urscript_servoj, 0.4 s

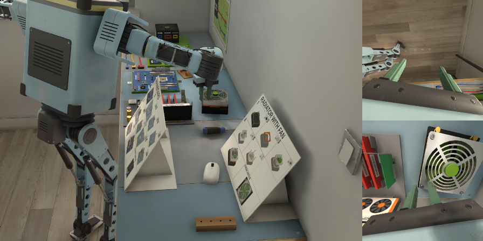R joints 73 69 -79 106 -107 75 161, 408 -392 76, 0 0 -100, 83 -55 0, 26. L joints 118 104 -96 142 -87 97 -28, 241 419 263, 0 1 -100, 91 41 1, 82. Torso joints 486. Base. Camera -1086 -1296 1021, 70 49 -53, 58 -81 2
servoj([1.2663, 1.1982, -1.3758, 1.8439, -1.8592, 1.3057, 2.8185]) # right
rq_move(195) # right
servoj([2.0584, 1.8084, -1.6692, 2.4732, -1.5217, 1.6927, -0.4823]) # left
rq_move(64) # left
set_torso([0.486])
set_base([0.000, 0.000, 0.0000])

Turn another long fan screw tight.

servoj([1.2712, 1.1987, -1.3804, 1.8449, -1.8576, 1.3055, 2.5563]) # right
set_base([0.000, 0.000, -0.0002])
